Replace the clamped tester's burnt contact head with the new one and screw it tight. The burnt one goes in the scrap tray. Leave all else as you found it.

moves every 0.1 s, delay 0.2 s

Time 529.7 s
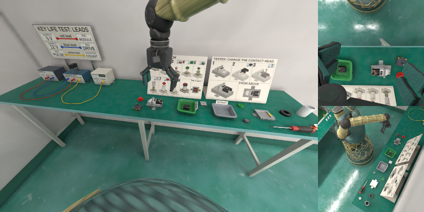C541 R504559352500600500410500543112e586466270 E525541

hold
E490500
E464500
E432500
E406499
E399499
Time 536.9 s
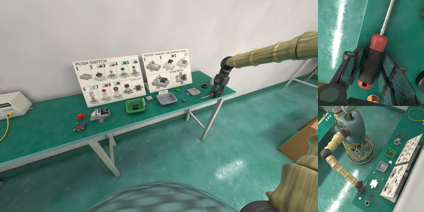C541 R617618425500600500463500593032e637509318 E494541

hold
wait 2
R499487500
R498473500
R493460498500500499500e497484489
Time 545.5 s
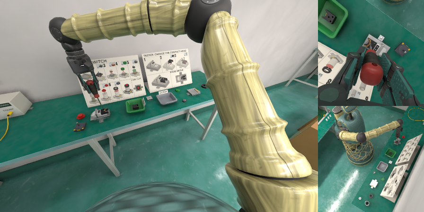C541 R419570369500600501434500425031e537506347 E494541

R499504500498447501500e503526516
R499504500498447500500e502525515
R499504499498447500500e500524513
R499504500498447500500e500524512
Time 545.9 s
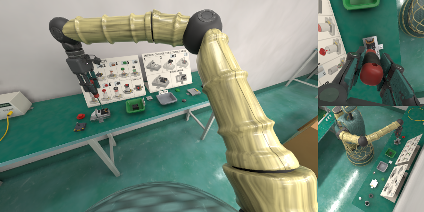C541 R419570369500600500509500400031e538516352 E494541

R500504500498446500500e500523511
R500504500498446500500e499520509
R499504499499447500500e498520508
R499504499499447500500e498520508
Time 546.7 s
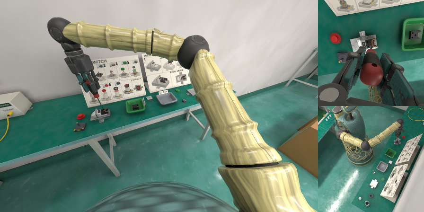C541 R419570369503600500599497511031e536531359 E494541

R499504500499446501500e500517506
R499504500499447501500e501515505
R499504500499454501500e501515505
R499504500499473501500
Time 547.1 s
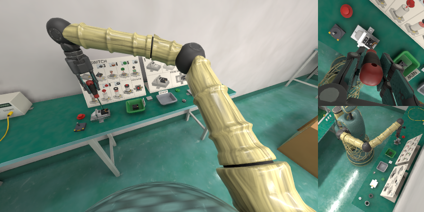C541 R419570369503600502553497585031e535536361 E494541

hold
hold
R500498501498505501500
R501494502498512502500
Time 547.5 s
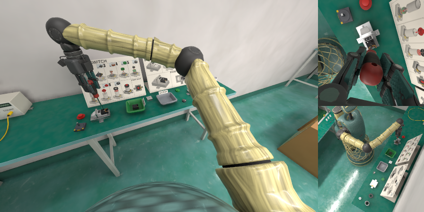C541 R419570369502600502532497595031e535538361 E494541

R501492501499528502500e505494499
R501494500500543502500e504490498
R500499500500550501500e503487496
R500500500500551500500e502486495
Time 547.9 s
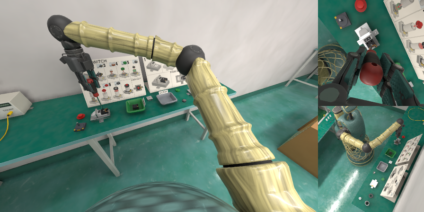C541 R419568369500600500559500581031e537535361 E494541

R500499500500551500500e502486495
R500499500500551500500e502485495
R501500500500551500500e502485494
R500499500501552500500e502484493
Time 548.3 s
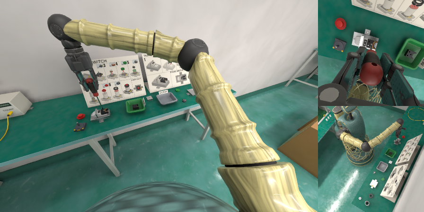C541 R419568369500600500599500516031e538529359 E494541

R500499499501552500500e502484493
R500499499501552501500
R500500499500553500500e501483492
R500499500500553500500
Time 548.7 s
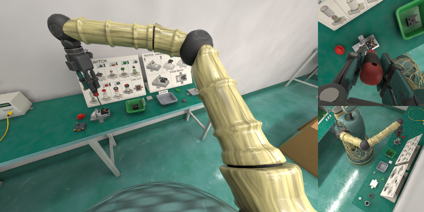C541 R419568369500600500581500442031e539521355 E494541

R500499501500553500500e500482490
R500499499500554501500e500482490
R500499499500554501500e499481489
R500499500500554500500e498479487
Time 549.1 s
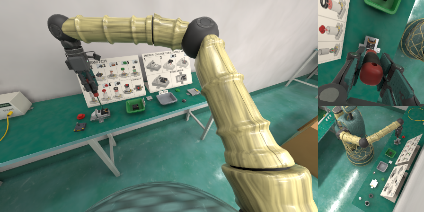C541 R419568369500600500503500400031e538513351 E494541

R500499500500553500500e497479486
R500499500501553500500e496479485
R501499500501555500500
R500499500500556500500e495477482
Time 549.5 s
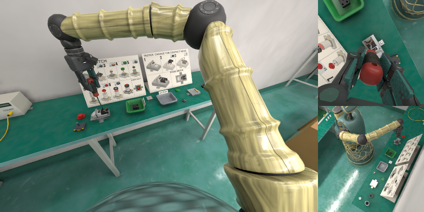C541 R419568369500600500437500422031e537504345 E494541

R500498500500556500500e494478482
R500499500500556500500e492478480
R500499500501556501500e491477478
R500499500501556501500e490477477
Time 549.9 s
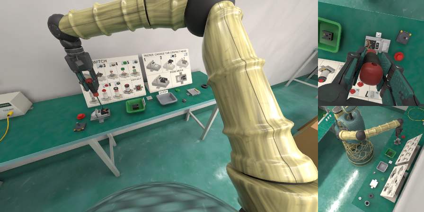C541 R419568369500600500400500495031e534494336 E494541

R500499500500557500500e488477475
R500499500500559500500e485478473
R500499500500559500500
R501498500501558500500e482480469
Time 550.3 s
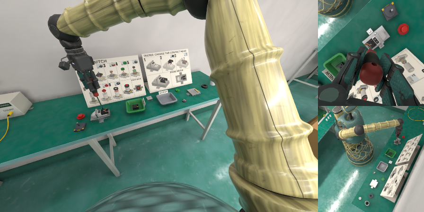C541 R419568369500600499432500573031e528485326 E494541

R501498500501553500500
R500499500501546500500e484486474
R500499500500541500500e480487472
R500499500500527500500
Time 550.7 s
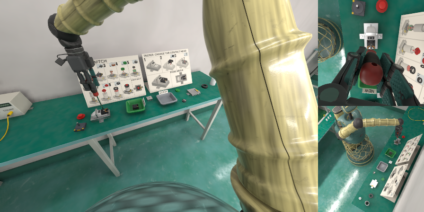C541 R419568369500600500509500600031e521477313 E494541

R500499499501510500500
hold
hold
hold
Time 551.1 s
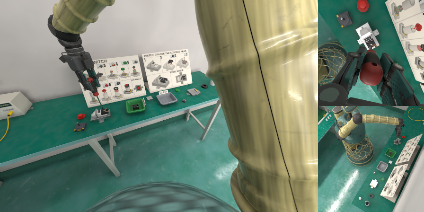C541 R419568368500600500540500592031e517474307 E494541

hold
hold
hold
hold
R500502499
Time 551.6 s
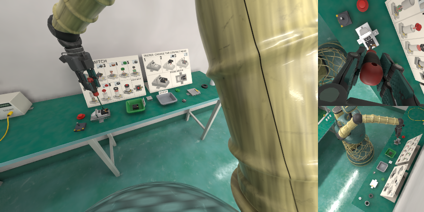C541 R419568368500600500539500592031e517474307 E494541

R499504499
R499506499
R500507500500499500500
R500504500500493500500
R500501500499483500500
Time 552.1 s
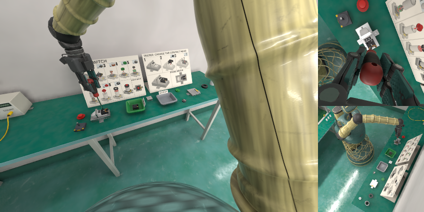C541 R418570368500600500539500592031e516475308 E494541

R500501500499465500500
R500502499499449500500e521514529
R501502500499442500500
R501502500498441500500e523521536
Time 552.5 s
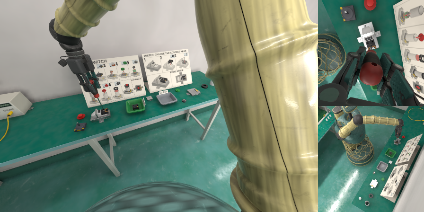C541 R418571368501600501501499600031e521478315 E494541

R500502500498441500500
R500502500498441500500e518526534
R499502500498441500500
R500503501498441500500e514527530
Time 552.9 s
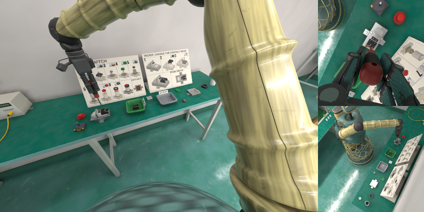C541 R419570368500600501423500564031e529487328 E494541

R499503500499442500500e512527528
R499503500499443500500
R499503500499444501500e510526523
R500503499499444501500
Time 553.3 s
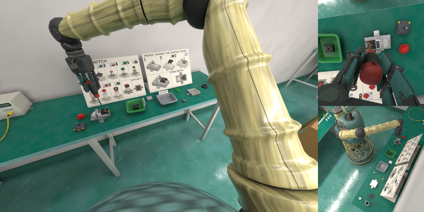C541 R419570368502600500404502472031e533497339 E494541

R500503500498444501500e509526521
R499503499499443500500e507528520
R499503499498444500500
R500503500498446501500e506525517
